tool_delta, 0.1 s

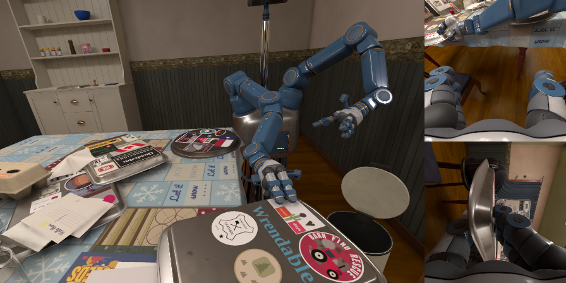R 147 309 383, 8 1 -100, -4 -100 -2, 0, tips 0 -14 114, 16 4 118, -14 6 119. L 439 268 735, -89 38 -24, -21 12 97, 115, tips 0 72 116, 15 -71 117, -15 -71 117. Camera 1092, -2 38 93, 100 6 0

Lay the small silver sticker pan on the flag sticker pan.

R502500493501500500500t500514491i500491495m500487491 L500500500500500500500
